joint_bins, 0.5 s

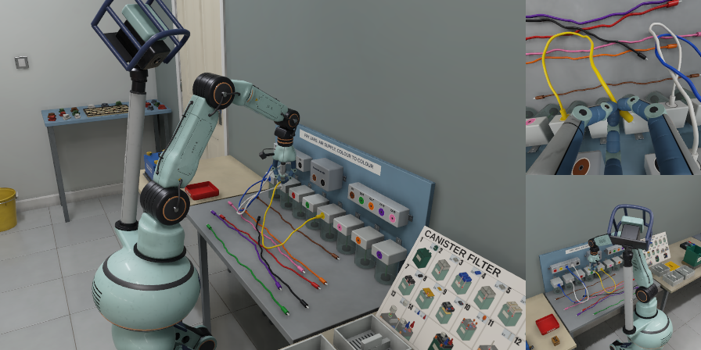R joints -12 15 95 1 60 -41, 464 107 211, 0 5 -100, 61 79 4, 0, tips 0 -2 145, 10 9 145, -6 3 142. Torso joints 215. Base. Camera -397 -1257 871, 46 81 -37, 87 -49 0

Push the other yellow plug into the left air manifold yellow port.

90 138 86 125 155 218 99 128 128 128 128 128 128 128 128 128 128 128 128 128
